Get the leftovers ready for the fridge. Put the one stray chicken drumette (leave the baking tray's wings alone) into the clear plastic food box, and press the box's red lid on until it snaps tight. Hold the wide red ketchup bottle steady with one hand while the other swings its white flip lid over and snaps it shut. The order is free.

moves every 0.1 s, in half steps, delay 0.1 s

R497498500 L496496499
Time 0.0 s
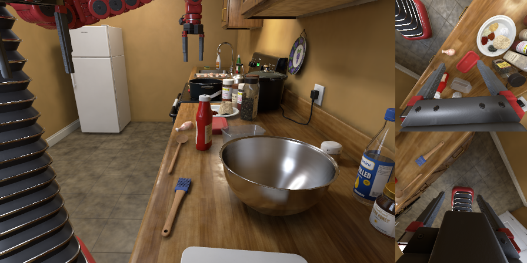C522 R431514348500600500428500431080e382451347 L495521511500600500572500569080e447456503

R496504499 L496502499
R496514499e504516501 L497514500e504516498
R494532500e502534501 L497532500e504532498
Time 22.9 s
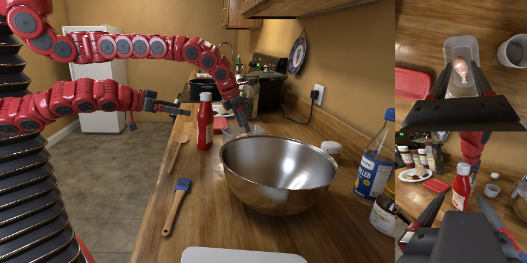C522 R488554436585529543545500411080e381547406 L545577453541591512525501403046e468504453

L497464546486464498488
L492486554484456500500
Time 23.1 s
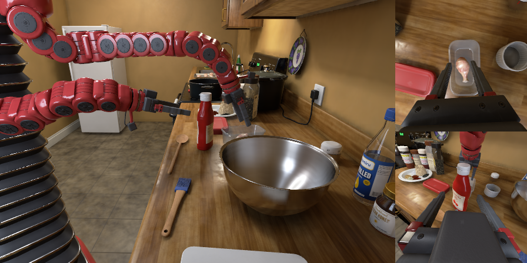C522 R488554436585529543545500411080e381547406 L545572456540591512532498405046e468501454

L488496559486452498500
L483500559487452497500
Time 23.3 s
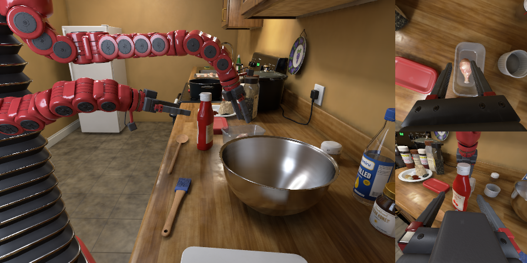C522 R488554436585529543545500411080e381547406 L545571460539591513543494410038e468502456

L474500560490452496500e490542520
L468502560490450496500e488550516
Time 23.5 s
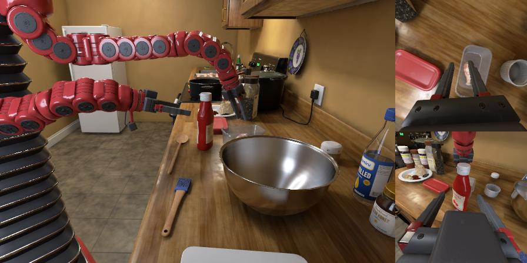C522 R488554436585530543545500411080e381547406 L544572465537592515554491417034e468503458

L466500560493450496500
L459506562493450496500
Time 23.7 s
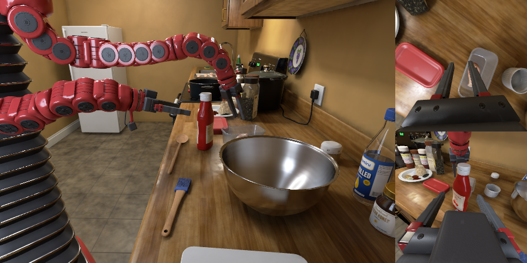C522 R488554436585529543545500411080e381547406 L542572469536592517565488425034e467508460

L453504563495450496500
L446506564498450496500
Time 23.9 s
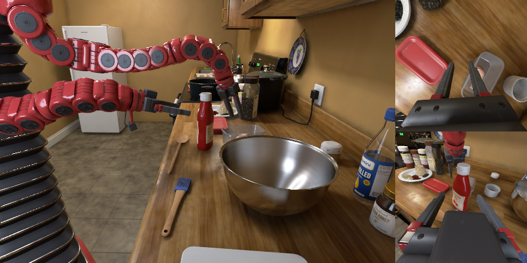C522 R488554436585529543545500411080e381547406 L539572474535592520574486434034e465512460

L440504562500450497500
L435506562501450498500
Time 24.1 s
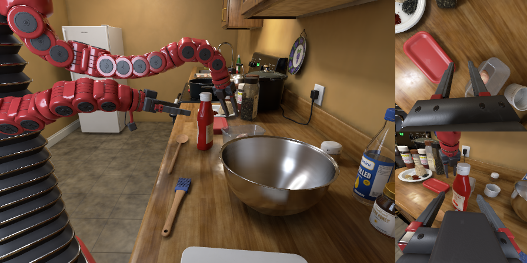C522 R488554436585530543545500411080e381547406 L535573479533591523582484445034e464517460

L432506560501450498500
L426506560504448498500
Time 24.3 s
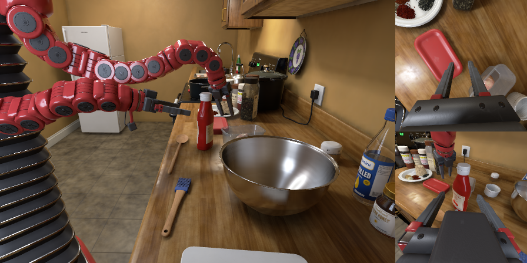C522 R488554436585529543545500411080e381547406 L530574484530591527589483456034e462521459

L423504557504450498500
L417508558506450500500
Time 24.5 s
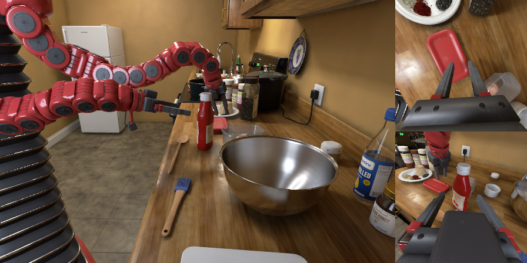C522 R488554436585529543545500411080e381547406 L525574488527591532593483469034e460525459

L420504555507454498500
L432504544506462500500
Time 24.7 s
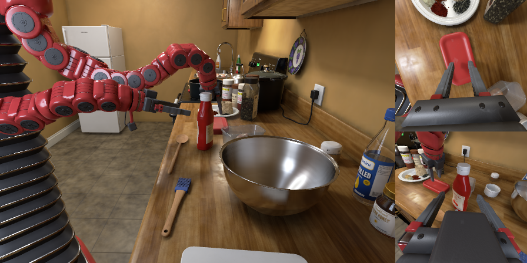C522 R488554436585529543545500411080e381547406 L519575493523590536597483482034e458528458

L447502533506470500500
L467500519
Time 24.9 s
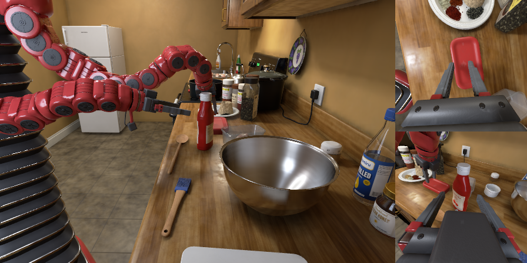C522 R488554436585529543545500411080e381547406 L513576497520590540598482492034e456531457

L484498510
L492496506
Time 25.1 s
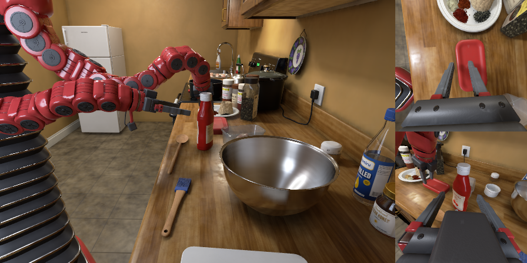C522 R488554436585529543545500411080e381547406 L511576498518589541598482496034e455533457

hold
hold
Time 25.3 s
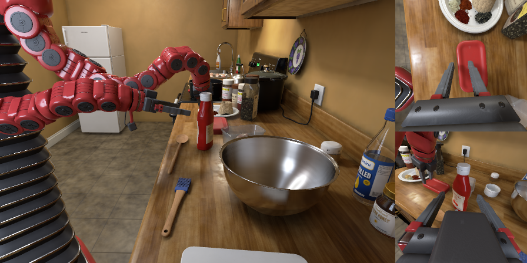C522 R488554436585529543545500411080e381547406 L511576499517589542598483497034e455533457

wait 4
L498496499
hold
hold
L499510502
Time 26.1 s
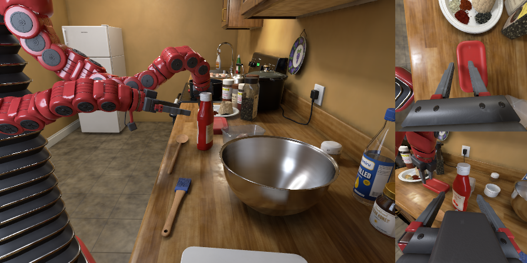C522 R488554436585529543545500411080e381547406 L511576499517589542598483497034e455533457

L499526502
L499540504
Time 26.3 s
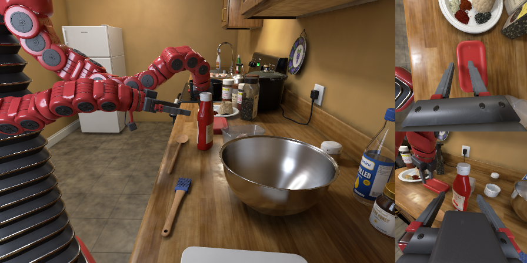C522 R488554436585529543545500411080e381547406 L511576499517589542598483497034e455533457

L499546504
L497546503
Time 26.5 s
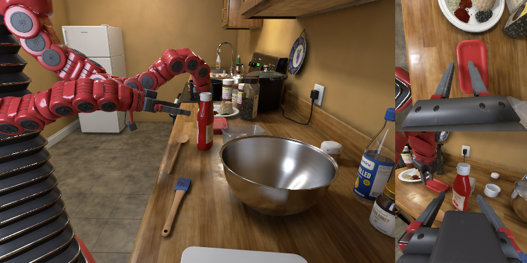C522 R488554436585529543545500411080e381547406 L511579499517589542598483497034e455534457

L496542502
L496528502
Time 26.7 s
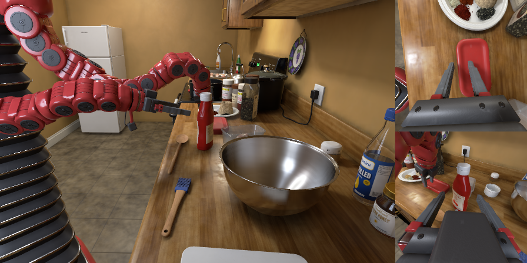C522 R488554436585530543545500411080e381547406 L511583499517589542598483497034e454536458

hold
hold
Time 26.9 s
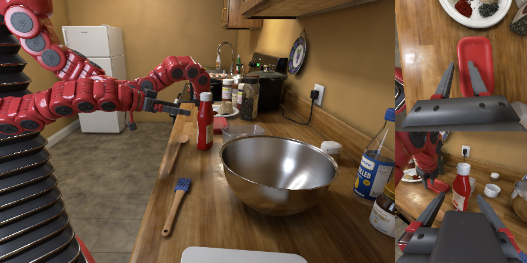C522 R488554436585529543545500411080e381547406 L511586499517589542598483497034e454538458

hold
hold
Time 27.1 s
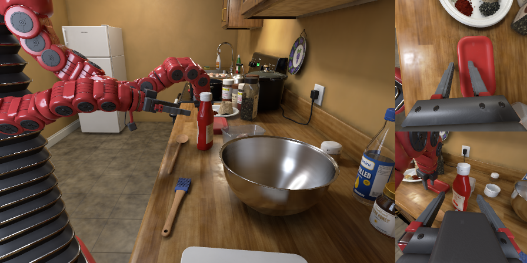C522 R488554436585529543545500411080e381547406 L511587500517589542598483497034e454539458

L498496499500500500466
hold
hold
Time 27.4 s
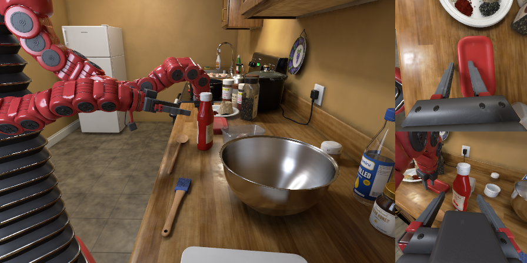C522 R488554436585529543545500411080e381547406 L511587500517589542598483497034e454539458

hold
hold
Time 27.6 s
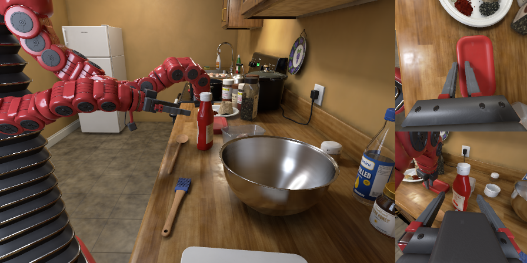C522 R488554436585529543545500411080e381547406 L511587499517589542598483497012e454539458

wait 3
L497474500
L500450500
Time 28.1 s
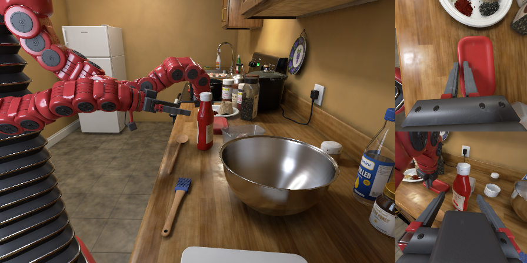C522 R488554436585529543545500411080e381547406 L511587499517589542598483497011e454539458

L512426495500508497500
L527420487500518494500
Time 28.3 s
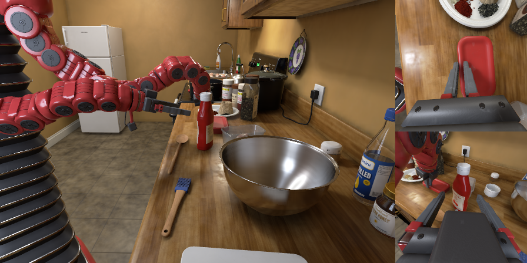C522 R488554436585530543545500411080e381547406 L511584499517589542598483497011e454537458

L544428477498530493500
L556440469498540490500
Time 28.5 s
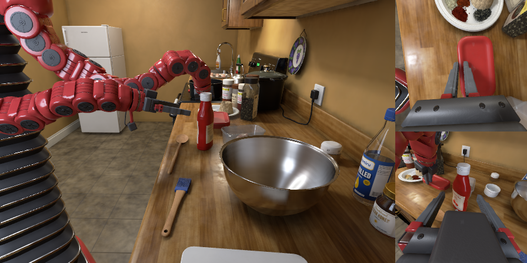C522 R488554436585529543545500411080e381547406 L513578499519589541598482494011e455534458

L562452466498544490500
L561460463499548489500
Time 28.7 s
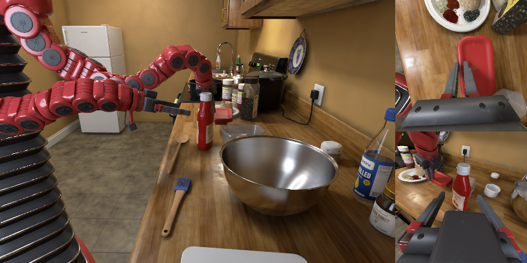C522 R488554436585529543545500411080e381547406 L517573496525589539597480484011e456531458

L557464459499548489500
L554468457499550489500
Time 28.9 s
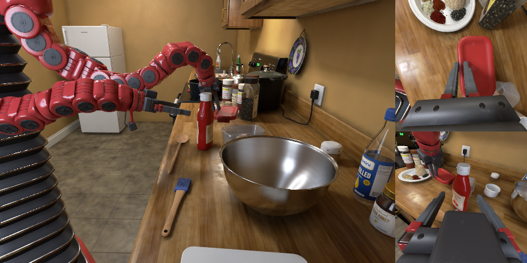C522 R488554436585529543545500411080e381547406 L522570494531588535594478473011e457529459

L548472454501550490500
L545478455502550491500
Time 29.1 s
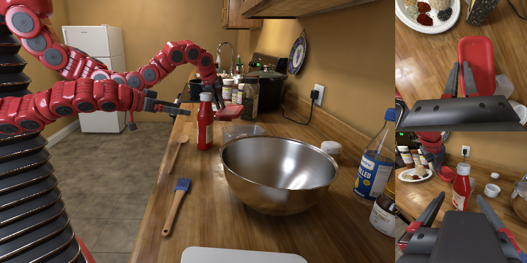C522 R488554436585529543545500411080e381547406 L527568490538587530588475461011e457528459

L540480455502548491500
L537482452504548493500
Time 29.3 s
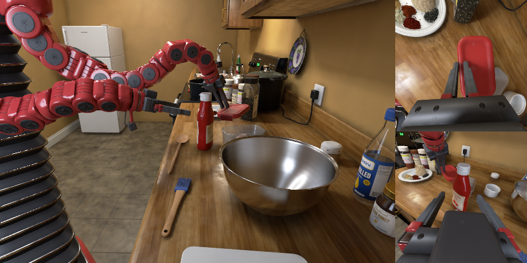C522 R488554436585529543545500411080e381547406 L531566487544586525582474449011e457527460

L532486451502550494500
L528488450504550495500e496492510
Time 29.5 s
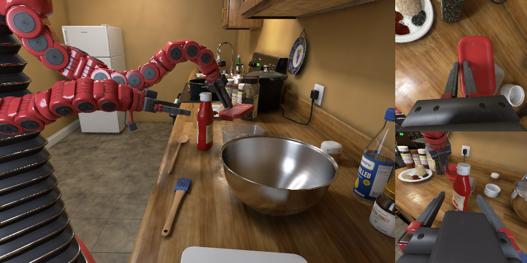C522 R488554436585529543545500411080e381547406 L534565483548585520574472439011e457527460

L524492452504550495500e495490514
L521494449505550494500e497492513
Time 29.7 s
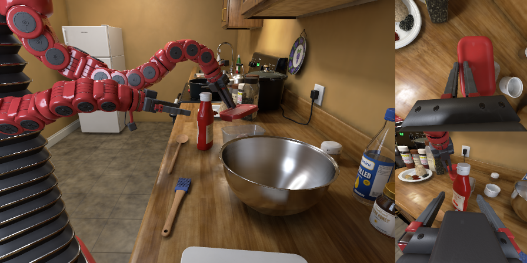C522 R488554436585529543545500411080e381547406 L536564479551585514565472429011e457527461

L519494448505548494500
L516494448507548492500
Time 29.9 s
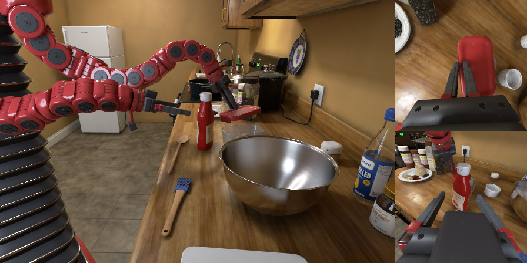C522 R488554436585530543545500411080e381547406 L538565475553584508555473421011e456526462

L512498450507546495500
L508502454507544495500
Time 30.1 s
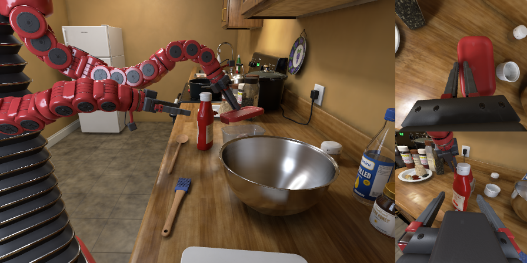C522 R488554436585529543545500411080e381547406 L540564471556583502543474414011e456525462

L506502463505534497500
L502500473503524497500
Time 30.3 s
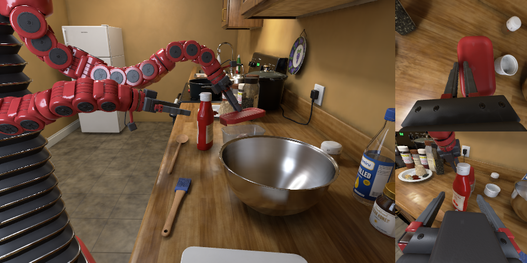C522 R488554436585529543545500411080e381547406 L541565468556583498532475409011e456525463

L500496484
hold
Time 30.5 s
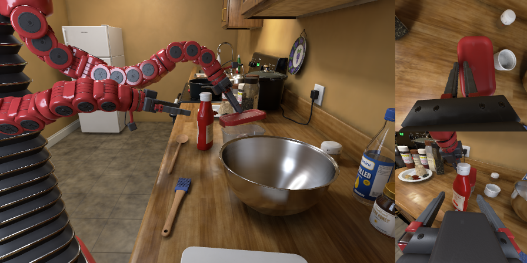C522 R488554436585530543545500411080e381547406 L541565465557582494524476406011e456526463

L497496497500504500500
L497496500500502500500
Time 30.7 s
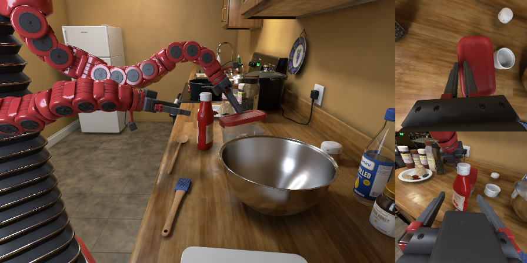C522 R488554436585529543545500411080e381547406 L542565464557582493522476406011e456525464

hold
hold
